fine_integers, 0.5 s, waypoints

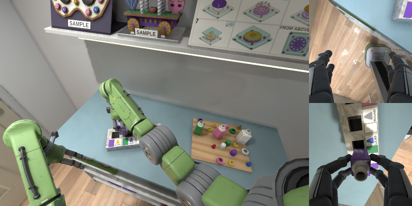R 583 90 152, -1 -1 -100, -99 15 1, 38, tips 18 -26 146, 18 28 146, -18 27 146, -18 -27 146. L 396 335 165, 0 0 -100, 0 -100 0, 126, tips 18 74 147, 18 -74 147, -18 -74 147, -18 74 147. Base. Head -10 45. Camera 115 -12 766, 70 -12 -71, -17 -99 0
58328,8955,15162,20436,-23738,10,3755,1843,-2602,14619,1842,2754,14631,-1842,2680,14614,-1842,-2667,14616,39600,33454,16548,-31407,12,19,12610,1840,7400,14658,1842,-7408,14654,-1842,-7408,14653,-1842,7407,14654,0,0,0,-1734,7844

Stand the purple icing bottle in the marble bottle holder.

58712,14762,13825,21771,-22653,91,2271,1842,-1463,14238,1842,1169,14191,-1842,1112,14142,-1842,-1150,14168,39579,33447,16549,-31412,11,7,12610,1840,7400,14658,1842,-7408,14653,-1842,-7408,14653,-1842,7407,14654,7,8,1,-1731,7845
